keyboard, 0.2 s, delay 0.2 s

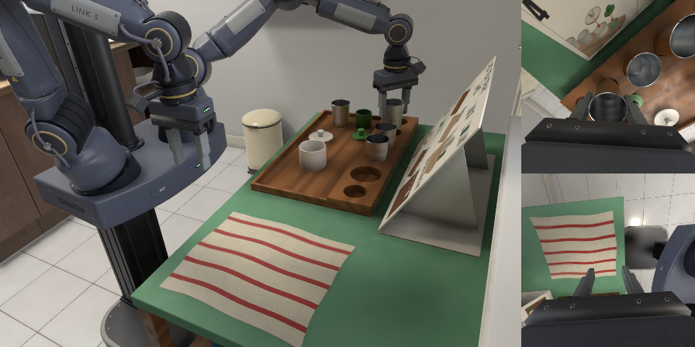R -164 352 661, -1 100 0, -87 0 50, 49. L 329 475 1076, 0 100 0, -96 0 -27, 57. Base. Camera 571, -5 51 86, 99 10 0

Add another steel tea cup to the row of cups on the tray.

L> f16 x10
